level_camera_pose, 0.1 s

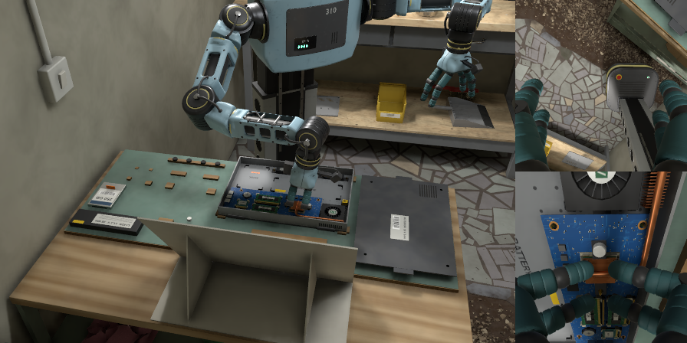R 80 879 1019, -13 99 3, -23 0 -97, 11, tips 19 -13 109, 19 14 109, -19 14 109, -19 -13 109. L 509 706 1264, 0 100 0, -93 0 -36, 112, tips 19 66 131, 19 -66 131, -19 -66 131, -19 66 131. Base. Camera 925, -2 60 80, 100 3 0
R520720505487599503477500403011t500500500i500500500m500500500r500500500 L627677566500600500407500464112t500500500i500500500m500500500r500500500 B500500500

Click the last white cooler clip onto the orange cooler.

R511718504487599504471500404011
